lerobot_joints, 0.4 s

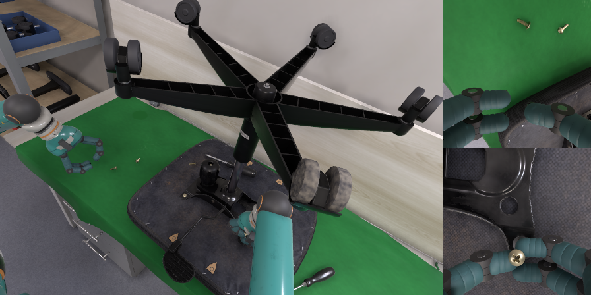R joints 87 87 -54 87 98 -80 104, 573 -392 81, 13 15 -98, 14 -98 -13, 0, tips 0 -7 129, 12 7 130, -12 3 129. L joints 73 53 -23 132 -113 98 58, 470 94 124, 36 -37 -86, 87 -20 45, 12, tips 0 15 129, 12 -14 130, -12 -14 131. Torso joints 352. Camera 204 -435 747, 65 30 -69, 54 -83 15
{"right_j1.pos": 86.8, "right_j2.pos": 86.7, "right_j3.pos": -54.0, "right_j4.pos": 87.1, "right_j5.pos": 98.4, "right_j6.pos": -79.8, "right_j7.pos": 104.4, "right_grip.pos": 0, "right_thumb_x.pos": 0.0, "right_thumb_y.pos": -7.5, "right_thumb_z.pos": 129.3, "right_index_x.pos": 11.5, "right_index_y.pos": 6.9, "right_index_z.pos": 130.0, "right_middle_x.pos": -11.5, "right_middle_y.pos": 2.9, "right_middle_z.pos": 128.9, "left_j1.pos": 73.4, "left_j2.pos": 52.6, "left_j3.pos": -23.0, "left_j4.pos": 132.3, "left_j5.pos": -112.7, "left_j6.pos": 97.5, "left_j7.pos": 58.4, "left_grip.pos": 10, "left_thumb_x.pos": 0.0, "left_thumb_y.pos": 15.1, "left_thumb_z.pos": 129.3, "left_index_x.pos": 11.5, "left_index_y.pos": -13.8, "left_index_z.pos": 130.5, "left_middle_x.pos": -11.5, "left_middle_y.pos": -14.5, "left_middle_z.pos": 130.7, "t1.pos": 351.7}

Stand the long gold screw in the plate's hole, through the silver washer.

{"right_j1.pos": 86.5, "right_j2.pos": 86.6, "right_j3.pos": -54.1, "right_j4.pos": 87.1, "right_j5.pos": 98.2, "right_j6.pos": -79.4, "right_j7.pos": 104.4, "right_grip.pos": 0, "right_thumb_x.pos": 0.0, "right_thumb_y.pos": -4.3, "right_thumb_z.pos": 128.0, "right_index_x.pos": 11.5, "right_index_y.pos": 1.1, "right_index_z.pos": 126.2, "right_middle_x.pos": -11.5, "right_middle_y.pos": 2.1, "right_middle_z.pos": 128.5, "left_j1.pos": 73.4, "left_j2.pos": 52.6, "left_j3.pos": -23.0, "left_j4.pos": 132.3, "left_j5.pos": -112.7, "left_j6.pos": 97.5, "left_j7.pos": 58.4, "left_grip.pos": 9, "left_thumb_x.pos": 0.0, "left_thumb_y.pos": 15.5, "left_thumb_z.pos": 129.3, "left_index_x.pos": 11.5, "left_index_y.pos": -13.3, "left_index_z.pos": 130.7, "left_middle_x.pos": -11.5, "left_middle_y.pos": -14.3, "left_middle_z.pos": 130.7, "t1.pos": 351.7}
